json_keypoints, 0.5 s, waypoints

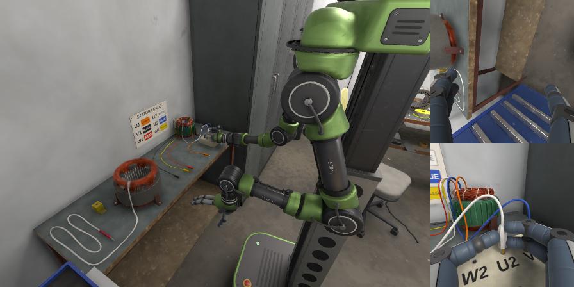R 639 -417 872, 89 -46 -1, -46 -89 8, 6, tips 0 -12 128, 12 11 130, -12 11 130. L 350 221 869, 64 0 -77, -77 0 -64, 126, tips 0 75 145, 12 -74 147, -12 -74 147. Base. Camera 101 746 1578, 32 -78 -53, -92 -38 0
{"right": {"points": [532.7, -361.9, 873.5, 645.1, -405.6, 870.7, 633.3, -428.5, 872.8], "thumb": [0.0, -11.8, 128.0], "index": [11.5, 11.1, 130.0], "middle": [-11.5, 11.2, 130.0]}, "left": {"points": [272.8, 220.4, 961.5, 293.7, 220.5, 822.6, 405.8, 220.6, 916.2], "thumb": [0.0, 75.2, 145.4], "index": [11.5, -74.1, 146.5], "middle": [-11.5, -74.1, 146.5]}, "base": [0.0, 0.0, 0.000]}

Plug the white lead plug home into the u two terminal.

{"right": {"points": [531.4, -361.5, 855.6, 642.5, -407.9, 852.7, 633.3, -425.6, 854.3], "thumb": [0.0, 5.2, 116.0], "index": [11.5, -3.9, 120.9], "middle": [-11.5, -3.8, 120.9]}, "left": {"points": [272.7, 220.5, 961.6, 293.6, 220.6, 822.6, 405.7, 220.7, 916.3]}, "base": [-0.1, 0.2, 0.000]}
